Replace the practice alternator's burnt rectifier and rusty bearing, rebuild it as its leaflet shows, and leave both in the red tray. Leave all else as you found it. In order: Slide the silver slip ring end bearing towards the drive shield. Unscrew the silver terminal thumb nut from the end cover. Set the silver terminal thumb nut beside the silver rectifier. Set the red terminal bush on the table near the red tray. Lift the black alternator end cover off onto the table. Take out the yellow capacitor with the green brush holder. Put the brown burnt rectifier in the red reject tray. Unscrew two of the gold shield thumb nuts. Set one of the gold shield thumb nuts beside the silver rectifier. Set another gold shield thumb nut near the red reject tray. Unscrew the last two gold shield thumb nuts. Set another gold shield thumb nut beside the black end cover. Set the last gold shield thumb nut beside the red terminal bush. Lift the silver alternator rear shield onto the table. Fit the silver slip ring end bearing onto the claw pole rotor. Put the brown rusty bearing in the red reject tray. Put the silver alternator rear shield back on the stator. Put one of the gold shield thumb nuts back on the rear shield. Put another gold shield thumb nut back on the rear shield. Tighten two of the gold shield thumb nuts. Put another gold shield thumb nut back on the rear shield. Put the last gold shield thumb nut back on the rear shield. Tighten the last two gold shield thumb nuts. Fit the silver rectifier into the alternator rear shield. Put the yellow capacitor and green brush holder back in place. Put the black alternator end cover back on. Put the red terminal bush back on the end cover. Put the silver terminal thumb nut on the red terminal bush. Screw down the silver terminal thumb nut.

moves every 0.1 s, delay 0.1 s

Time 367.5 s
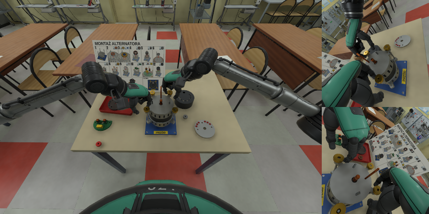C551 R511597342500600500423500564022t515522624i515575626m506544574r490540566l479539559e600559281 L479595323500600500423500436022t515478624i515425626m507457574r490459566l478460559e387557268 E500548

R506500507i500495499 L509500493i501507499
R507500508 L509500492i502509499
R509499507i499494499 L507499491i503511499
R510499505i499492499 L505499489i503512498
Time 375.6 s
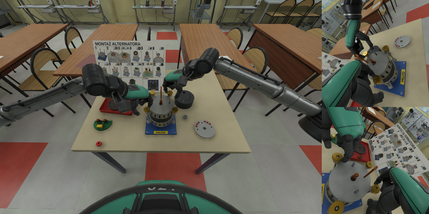C551 R512597344500600499423500564023t515522624i515576626m506544574r490540566l479539559e600558281 L481595321500600500423500436024t515478624i514422626m507457574r490459566l478460559e387558268 E500548

R511499501i500491499 L502500487i503512499
R511499498i500490499 L498500488i502514498
R509500494i501489498 L494500491i501513498
R506500493i502489498 L492500493i500511498
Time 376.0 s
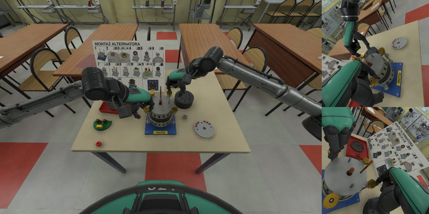C551 R516597345500600500424500565023t515522624i514576626m506544574r490540566l479539559e601558280 L482595317500600500423500436022t515478624i517427626m507457574r490459566l478460559e386558267 E500548

R505500504i502489498 L503499492i499506499
R501499515 L516499494i499498500e509504512
R481500510i500499500 L513500517i499493501
R465501496i499505501 L502500538i499492501
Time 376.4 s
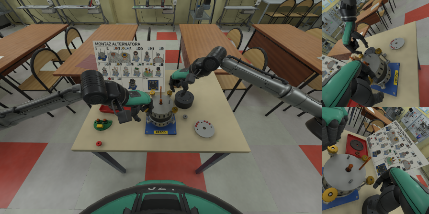C551 R518597348500600500424500564017t515522624i516565624m506543574r490540566l479539559e602557281 L484595315500600500423500436016t515478624i516437624m507457574r490459566l478460559e387558268 E500548

R478501483i499507502 L487500525
R500499478 L478500500
R509498487 L487499490
R506499499e504496499 L502499492
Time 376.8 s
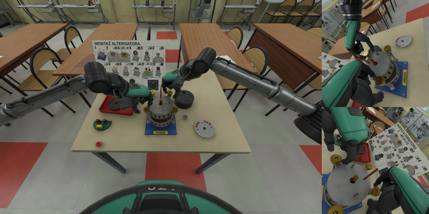C551 R510597342500600499424501564021t515522624i515573626m506544574r490540566l479539559e600559281 L480596323500600500423500436021t515478624i515427625m507457574r490459566l478460559e387557268 E500548

R505500507i500495499 L509500494i501506500
R507500509i500494499 L509500492i502508500
R509500507i500494499 L507499490i502510500
R510499504i500492499 L505499489i503511499
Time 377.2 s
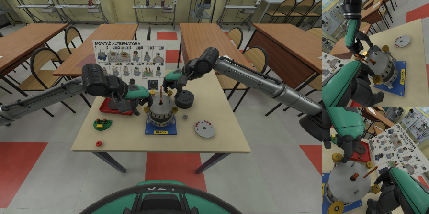C551 R512597344500600499423500564023t515522624i515576626m506544574r490540566l479539559e600557281 L481595321500600500423500436024t515478624i513422626m507457574r490459566l478460559e387558268 E500548

R511499501 L502500487i503513498
R511500499i500490498 L498500487i502514498
R509500494i501488498 L494500490i501514498
R506499493 L492500494i500511498
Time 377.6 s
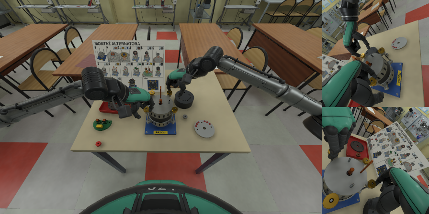C551 R515597345500600500424500565023t515522624i514576626m506544574r490540566l479539559e602557280 L482595317500600500423500436021t515478624i516427626m507457574r490459566l478460559e386558267 E500548

R505499504i502489498 L503499493
R501500515 L516499494i499499500
R485500510i500500501 L513500513i499493501
R471500498i499506502 L503501531i499492501
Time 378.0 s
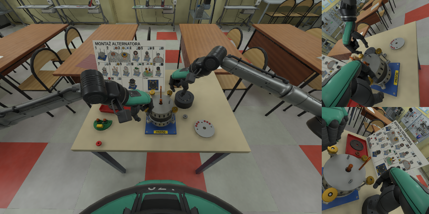C551 R518597348500600500424500564017t515522624i516565624m506543574r490540566l479539559e602557281 L484595315500600500423500436016t515478624i516437624m507457574r490459566l478460559e387559268 E500548

R476500494 L497500525i499494501
Ri500504500
R498499498i500502500
hold
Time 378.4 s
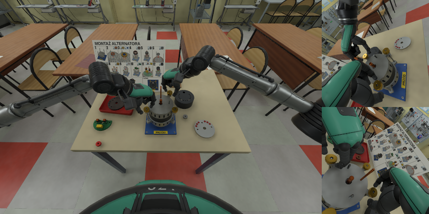C551 R509597346500600499424501564020t515522624i515570625m506544574r490540566l479539559e597558284 L484595323500600500423500436020t515478624i515429625m507457574r490459566l478460559e390559271 E500548

L501500500
hold
R499500496 L496500503
R496500488 L489500506
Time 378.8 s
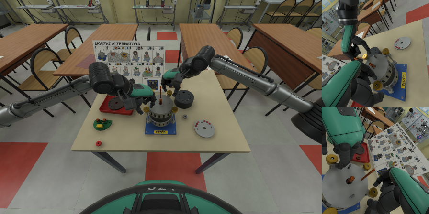C551 R509597347500600499424500564020t515522624i515572625m506544574r490540566l479539559e597558284 L484595323500600500423500436020t515478624i515429625m507457574r490459566l478460559e390559271 E500548

R499499485 L486500503
R507499488 L488500494
R510500495 L494499490
R507500503 L503499493
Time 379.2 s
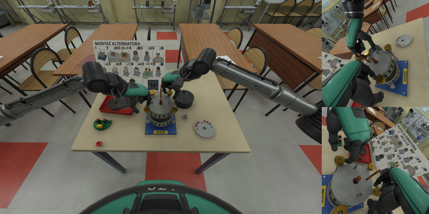C551 R510597342500600500424500564021t515522624i515572626m506544574r490540566l479539559e600558282 L479595324500600500423500436021t515478624i515428625m507457574r490459566l478460559e387558268 E500548

R506500508i500496499 L507500494e502499503
R506500509i499495499 L508500493i502506500e502499503
R508500507i499494499 L508500491i502508499
R509500505i499493499 L507500489i503510499
